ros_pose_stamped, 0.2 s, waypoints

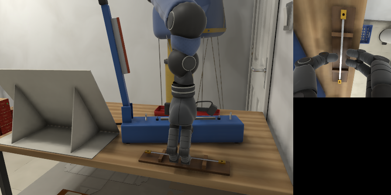R 435 -1083 24, 0 0 -100, 27 -96 0, 20, tips 0 -22 158, 15 21 160, -15 21 160. Base. Camera 693 -1597 356, -57 78 -27, 81 58 -4
pose: {position: {x: 0.4351, y: -1.0833, z: 0.0242}, orientation: {x: -0.991, y: -0.137, z: -0.001, w: 0.002}}
gripper: {position: 0.0199}
thumb: {thumb_x: 0.0000, thumb_y: -0.0218, thumb_z: 0.1582}
index: {index_x: 0.0152, index_y: 0.0206, index_z: 0.1605}
middle: {middle_x: -0.0152, middle_y: 0.0206, middle_z: 0.1605}
base: {forward: 0.0000, left: 0.0000, turn_left: 0.000}

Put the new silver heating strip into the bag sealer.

pose: {position: {x: 0.4350, y: -1.0839, z: 0.0177}, orientation: {x: -0.990, y: -0.141, z: 0.004, w: -0.004}}
gripper: {position: 0.0197}
thumb: {thumb_x: 0.0000, thumb_y: -0.0214, thumb_z: 0.1582}
index: {index_x: 0.0152, index_y: 0.0200, index_z: 0.1596}
middle: {middle_x: -0.0152, middle_y: 0.0200, middle_z: 0.1596}
base: {forward: -0.0001, left: 0.0000, turn_left: 0.000}
